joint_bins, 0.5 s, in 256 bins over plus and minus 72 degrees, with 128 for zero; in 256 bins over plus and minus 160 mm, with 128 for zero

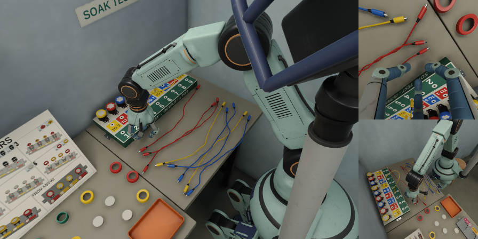R joints -20 21 98 -7 49 8, 461 167 74, 4 -2 -100, 96 29 3, 36, tips 0 -27 147, 22 12 147, -23 13 146. Torso joints 169. Base. Camera -1 489 781, 43 -49 -76, -77 -64 -3

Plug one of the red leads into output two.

127 130 124 131 131 126 64 128 128 128 128 128 128 128 128 128 128 128 128 128
